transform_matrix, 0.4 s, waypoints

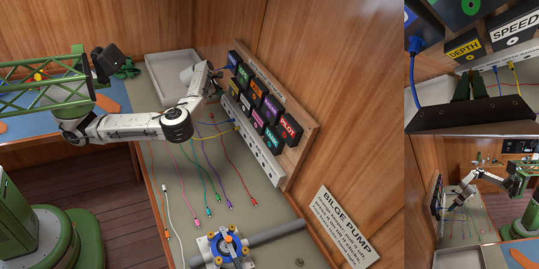R 949 153 1052, 74 21 -64, 0 -95 -31, 14. Base. Camera 453 -827 1865, 28 64 -71, 94 -34 5
matrix: 0.676 0.001 0.737 0.949 -0.224 -0.952 0.207 0.153 0.702 -0.305 -0.644 1.052; gripper: 0.014
base: 0.000 0.000 0.000

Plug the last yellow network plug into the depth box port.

matrix: 0.673 0.007 0.739 0.987 -0.221 -0.952 0.210 0.160 0.706 -0.305 -0.640 1.027; gripper: 0.000
